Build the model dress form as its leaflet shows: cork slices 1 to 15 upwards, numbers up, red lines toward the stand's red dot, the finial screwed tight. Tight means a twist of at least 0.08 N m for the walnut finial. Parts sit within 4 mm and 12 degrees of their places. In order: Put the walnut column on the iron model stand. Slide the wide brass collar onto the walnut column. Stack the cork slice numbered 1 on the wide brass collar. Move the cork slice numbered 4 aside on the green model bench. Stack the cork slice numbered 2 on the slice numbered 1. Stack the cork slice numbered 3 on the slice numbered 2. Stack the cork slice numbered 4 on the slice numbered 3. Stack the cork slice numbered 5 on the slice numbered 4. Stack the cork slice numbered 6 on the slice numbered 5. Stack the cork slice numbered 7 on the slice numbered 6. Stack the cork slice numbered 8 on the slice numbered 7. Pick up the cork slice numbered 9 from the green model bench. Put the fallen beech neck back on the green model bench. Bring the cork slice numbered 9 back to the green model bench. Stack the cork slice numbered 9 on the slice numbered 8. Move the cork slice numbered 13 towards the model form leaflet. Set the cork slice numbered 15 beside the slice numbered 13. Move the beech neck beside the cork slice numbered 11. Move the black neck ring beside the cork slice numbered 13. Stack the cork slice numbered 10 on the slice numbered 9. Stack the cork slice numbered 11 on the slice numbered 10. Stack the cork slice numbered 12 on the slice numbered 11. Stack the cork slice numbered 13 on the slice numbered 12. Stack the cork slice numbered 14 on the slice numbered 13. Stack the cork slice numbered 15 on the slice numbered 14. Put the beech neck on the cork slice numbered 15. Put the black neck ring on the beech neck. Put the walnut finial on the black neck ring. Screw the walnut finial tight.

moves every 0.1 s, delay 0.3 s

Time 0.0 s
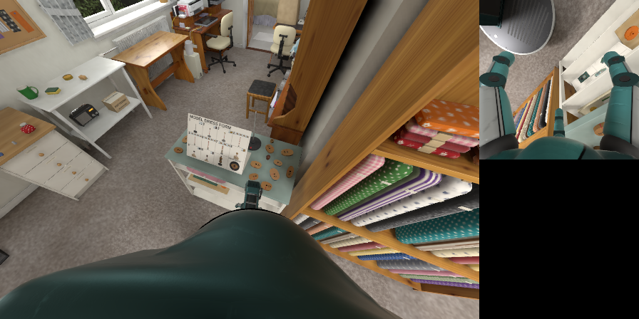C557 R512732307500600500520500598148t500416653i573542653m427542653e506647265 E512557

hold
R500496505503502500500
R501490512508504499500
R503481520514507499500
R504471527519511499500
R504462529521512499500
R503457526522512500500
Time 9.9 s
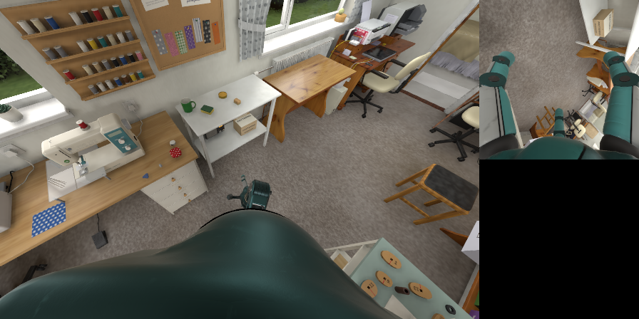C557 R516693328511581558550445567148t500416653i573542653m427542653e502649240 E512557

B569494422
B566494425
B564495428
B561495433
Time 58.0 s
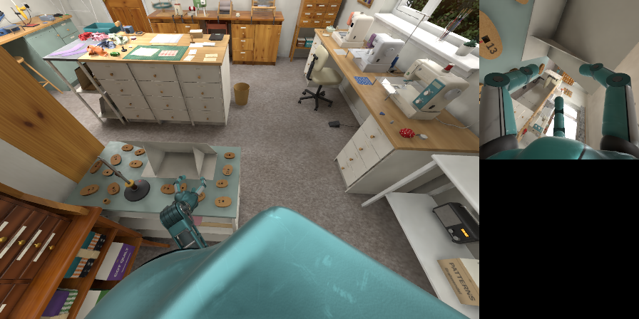C553 R449664338503536593516408535075t500454652i540523652m461523653e488650242 E446553

R520513497492526516500
R520513497492526515500
R519512497493527515500
R518512496493527516500
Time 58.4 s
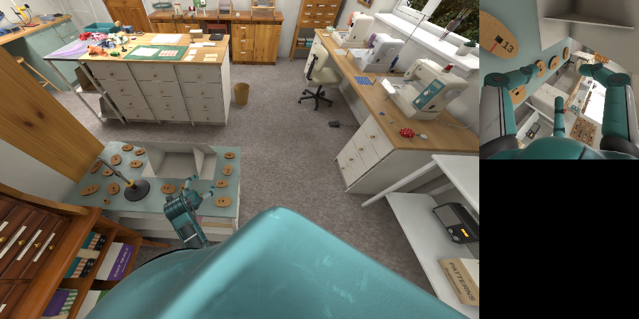C553 R458671337527552581550420534075t500454652i540523652m461523653e486650245 E446553

R518512496493526516500
R518510496493526516500
R517509496494527516500
R515509495494527515500
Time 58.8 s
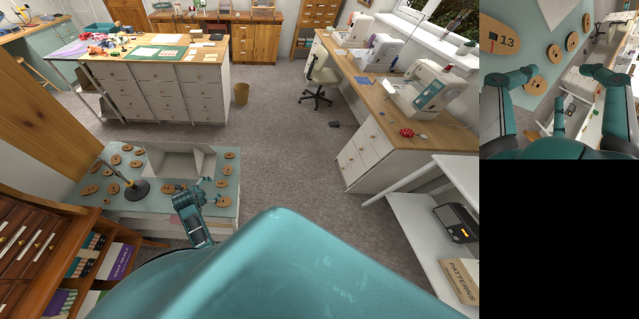C553 R467677335542568561577438516075t500454652i540523652m461523653e486650248 E446553

R514509495494526515500
R514507496495526516500
R514506497496527517500
R513505498496527517500
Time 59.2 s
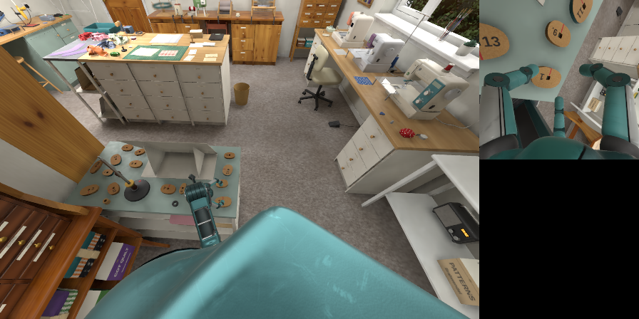C553 R474681332543583536590459487075t500454652i540523652m461523653e486649251 E446553

R512504498496526516500
R511502499496526516500
R511502500496526517500
R511501501497523516500
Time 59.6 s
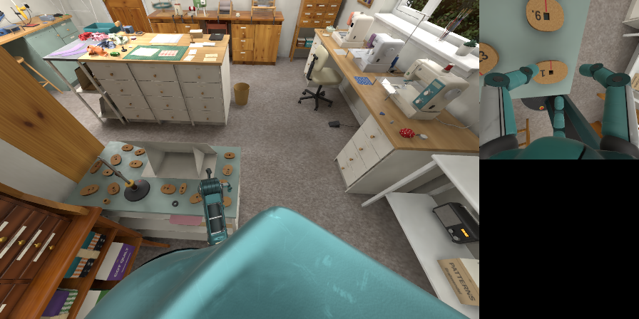C553 R479684330531594515586479454075t500454652i540523652m461523653e488649253 E446553

R509501501499518512500
R506501501500513508500
R504502500500508505500
R502502500500504503500
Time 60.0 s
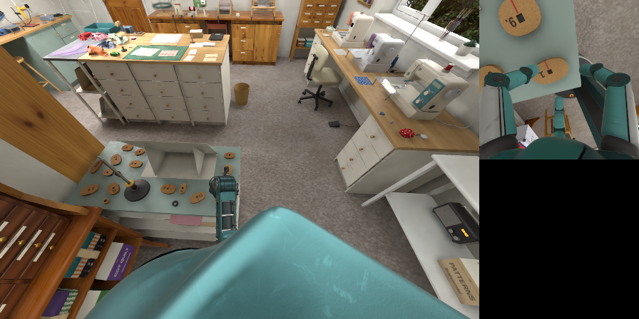C553 R483685330509600501567495426075t500454652i540523652m461523653e490649254 E446553

R501502500500502501500
hold
hold
hold
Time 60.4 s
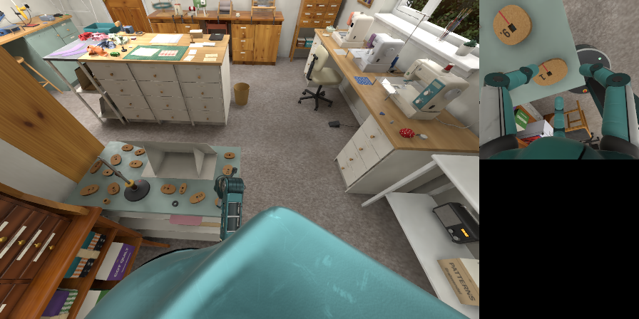C553 R485686330500600500556500417075t500454652i540523652m461523653e491649253 E446553

hold
R500509501500499500500
R500517501
R501521501
R500519500
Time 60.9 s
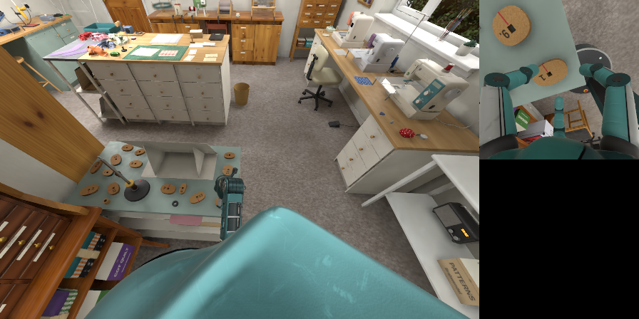C553 R485687330500600500555500417075t500454652i540523652m461523653e491649253 E446553

R500515500
R500511500
R500507500
R500505499
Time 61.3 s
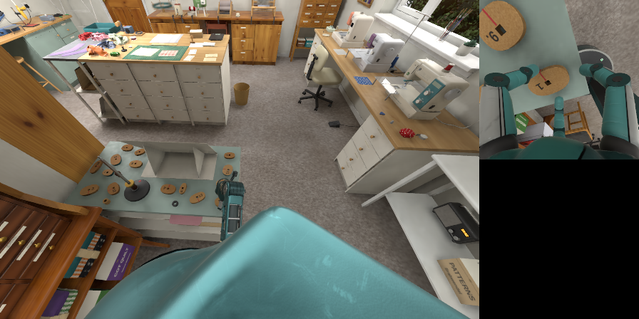C553 R485695330500600500556500417075t500454652i540523652m461523653e491650251 E446553

R500502500
hold
Rt500503500i498499500m503499500
Rt500508500i493496500m507496500
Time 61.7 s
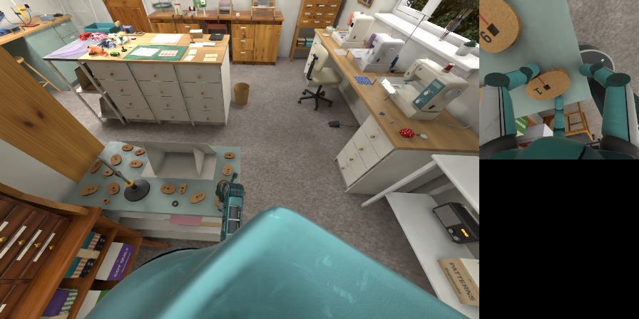C553 R485698330500600500556500417075t500454652i540523652m461523653e491650250 E446553

Rt500502500i499499500m502499500
Rt500504499i494496499m506496499
Rt500505499i493496498m507496498
Ri494496499
Ri496498500m505497499
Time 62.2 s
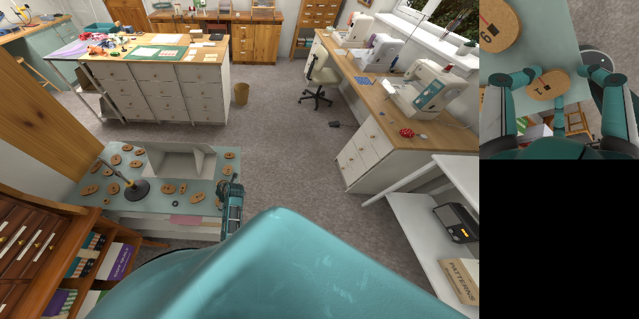C553 R485698330500600500556500417066t500459652i536521652m464521653e491650251 E446553

R500496500t500505499
R500492500
R500486500
R500483500
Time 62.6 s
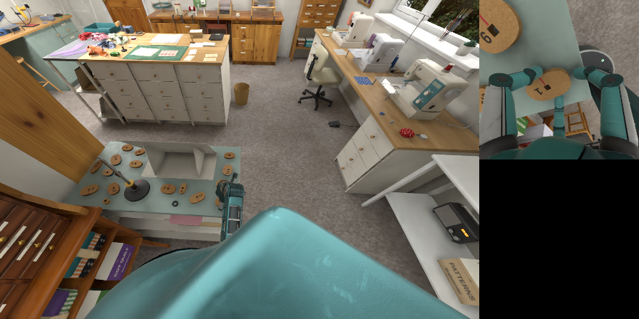C553 R485698330500600500556500417058t500460652i530517651m466519652e491650251 E446553

R500482500
R500483500
R500487500
R500492500
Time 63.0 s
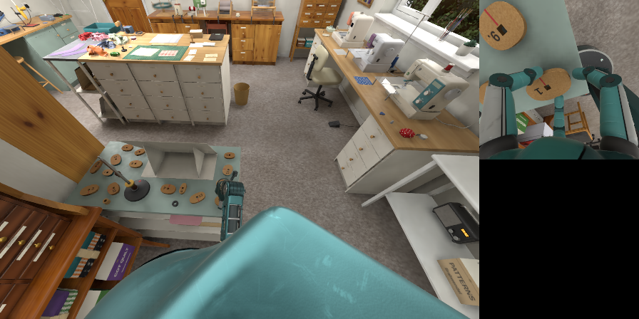C553 R485693330500600500556500417058t500461652i529517651m466520652e491650251 E446553

R500496500
R500498500
hold
hold
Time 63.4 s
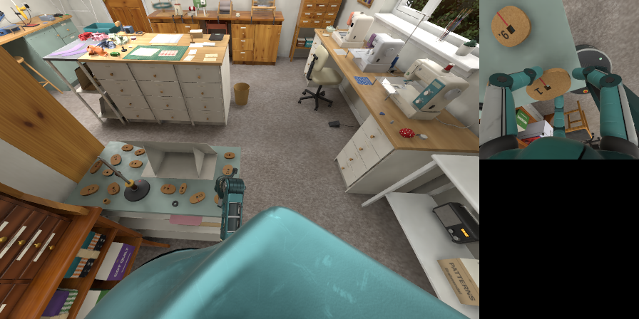C553 R485687330500600500556500417058t500461652i529517651m466520652e491649253 E446553

R505498505502495496500
R510496510504489491500
R515493516507483487500
R519490521510479483500
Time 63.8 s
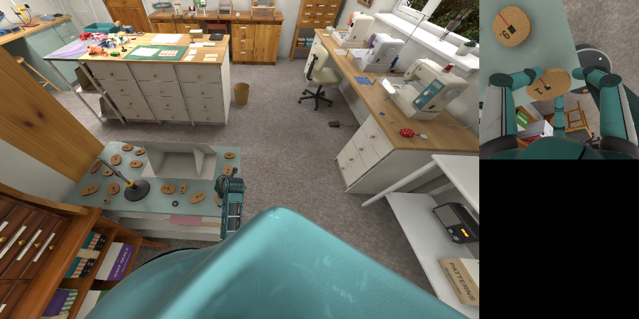C553 R485687330500600500556500417058t500461652i529517651m466520652e491649253 E446553

R520486525511476481500
R518484526510476481500
R516483527510476481500
R514481527510476481500
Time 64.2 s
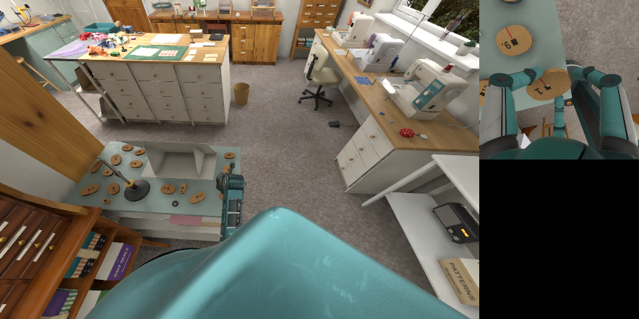C553 R492684337517598512573496432058t500461652i529517651m466520652e491649256 E446553

R511479527509476481500
R508478528509476482500
R505477528509475482500
R503476527509475481500
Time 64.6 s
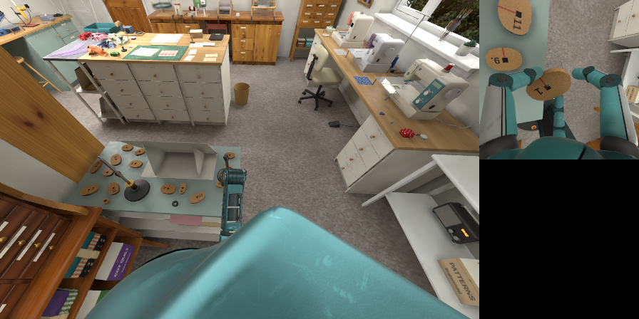C553 R499676349535587536590481460058t500461652i529517651m466520652e492648261 E446553

R500476526509476481500
R497475526509476482500
R494474524509475482500
R492474523509475481500
